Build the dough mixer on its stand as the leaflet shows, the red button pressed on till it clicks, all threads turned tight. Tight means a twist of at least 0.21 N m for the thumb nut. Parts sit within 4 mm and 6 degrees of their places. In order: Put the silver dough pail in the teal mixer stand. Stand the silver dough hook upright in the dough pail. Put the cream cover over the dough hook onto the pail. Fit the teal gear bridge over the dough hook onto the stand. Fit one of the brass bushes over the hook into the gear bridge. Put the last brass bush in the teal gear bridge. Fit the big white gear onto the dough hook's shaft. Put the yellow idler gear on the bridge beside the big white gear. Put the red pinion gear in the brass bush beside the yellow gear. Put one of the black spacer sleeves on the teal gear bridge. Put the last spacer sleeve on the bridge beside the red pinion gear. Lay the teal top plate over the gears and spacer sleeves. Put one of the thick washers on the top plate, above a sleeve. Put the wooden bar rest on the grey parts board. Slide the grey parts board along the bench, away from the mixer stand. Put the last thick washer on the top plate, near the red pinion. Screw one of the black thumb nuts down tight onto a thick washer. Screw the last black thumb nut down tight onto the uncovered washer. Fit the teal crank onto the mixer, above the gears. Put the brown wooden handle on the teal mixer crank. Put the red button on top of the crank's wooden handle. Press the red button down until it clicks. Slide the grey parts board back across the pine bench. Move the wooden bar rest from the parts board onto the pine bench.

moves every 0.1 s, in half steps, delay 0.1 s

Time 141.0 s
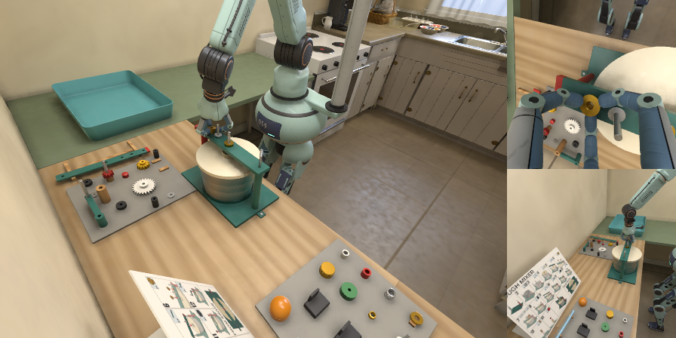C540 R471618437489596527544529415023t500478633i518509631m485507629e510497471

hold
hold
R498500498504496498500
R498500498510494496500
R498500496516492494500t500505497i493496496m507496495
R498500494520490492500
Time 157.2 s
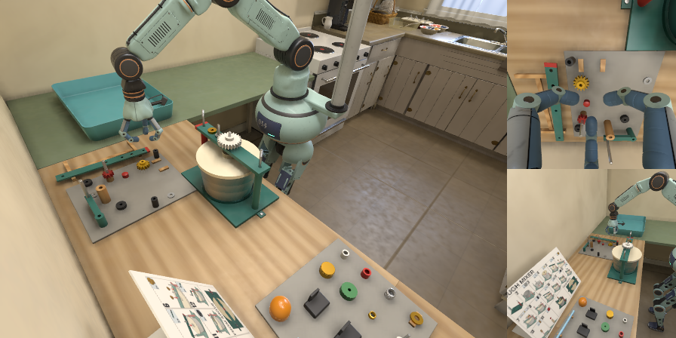C540 R411632436501600500522500403039t500472633i523513632m476514632e474523473

R480568504
R494546500
R500522498
hold
R502500500
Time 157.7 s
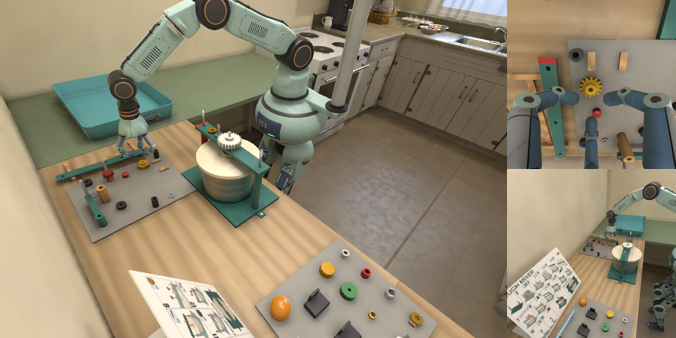C540 R405647437500600500523500403039t500472633i523513632m476514632e467535472

hold
hold
hold
R500514500500506500500t500503499i499499500m501500500
R500528502502510500500t500507498i495497498m506497498
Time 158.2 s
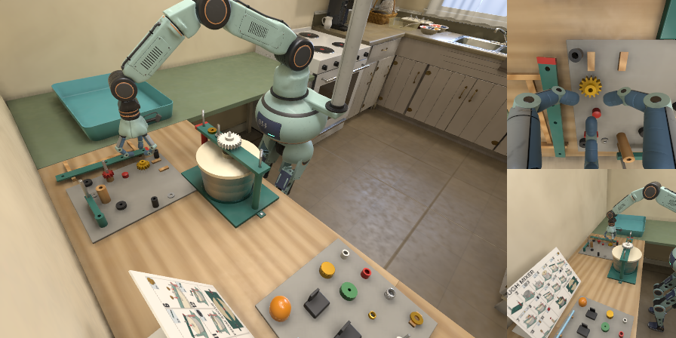C540 R405648437500600499522500402039t500472633i523513632m476514632e467535472

R500542502502510500500t500503499i499499499m502499499
R500548502500508500500t500505498i494497497m506496497
R500540502t500499501i500500501m501500501
R500530500t500501499i497498499m503498499
R500518498t500497501i502501502m498501502
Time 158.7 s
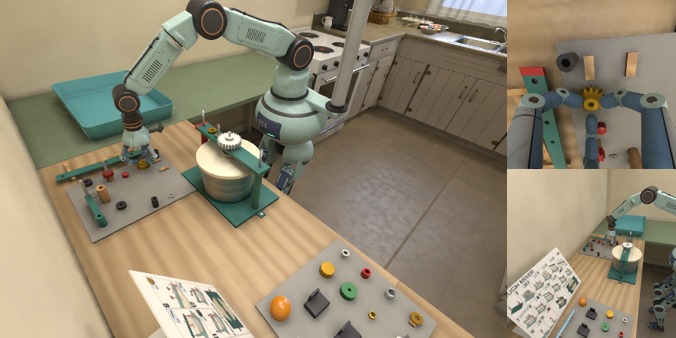C540 R405658438500600500515500401028t500478631i519511631m481511631e465542471

R500512500t500499501i501501502m499501502
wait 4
Rm499500500
hold
hold
Rt500505500i496497500m504497500
